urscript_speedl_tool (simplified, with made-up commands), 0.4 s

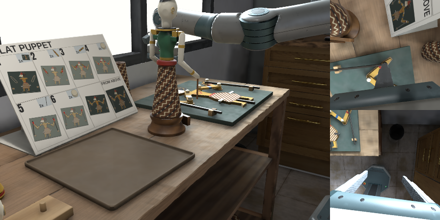R 654 79 1445, 0 100 0, 65 0 76, 128. L 2 304 1154, 0 100 1, -80 0 60, 0. Base. Camera 365, 0 31 95, 100 0 0

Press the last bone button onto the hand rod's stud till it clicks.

right: speedl(in_tool([-0.001, 0.001, 0.000, 0.00, 0.00, 0.00]), a=5)
right: rq_move(0)
left: speedl(in_tool([-0.001, -0.001, 0.036, 0.00, 0.00, 0.00]), a=5)
left: rq_move(255)
set_base([0.000, 0.000, 0.000])
